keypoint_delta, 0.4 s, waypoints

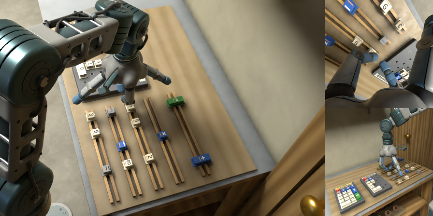R -25 783 593, -2 100 7, -33 -7 94, 10, tips 0 -15 157, 121 0 141, 0 14 156, -121 0 141. Camera 865, 8 82 57, 100 -10 0

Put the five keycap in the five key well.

R504502494505502483493499518t500490501i502500498m500510501r498500498
